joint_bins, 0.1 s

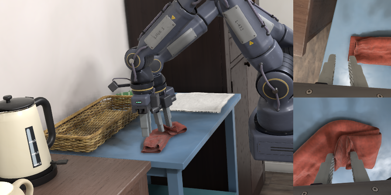R joints -52 69 -18 66 -2 68 68, 443 138 817, -7 -15 -99, -40 -90 17, 28. L joints 3 24 -9 106 -22 49 13, 432 306 859, 0 0 -100, 19 -98 0, 22. Torso joints 450. Base. Camera -159 1558 1337, 41 -88 -26, -91 -39 -10

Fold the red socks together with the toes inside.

127 124 128 125 128 135 128 64 128 128 128 128 128 128 128 51 128 128 128 128
